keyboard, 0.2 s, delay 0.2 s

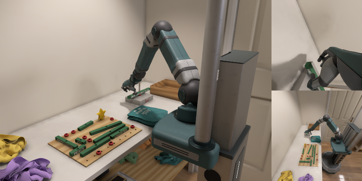R -39 530 1453, 19 89 40, -80 -9 59, 30, tips 17 15 110, 17 75 108, 6 44 74. Base. Camera 1371, 0 33 94, 100 0 0

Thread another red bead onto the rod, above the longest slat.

> a26 r6 s38 k3 e1 j4 x7 thumb 0 0 -1 index 0 -4 0 middle 0 0 1
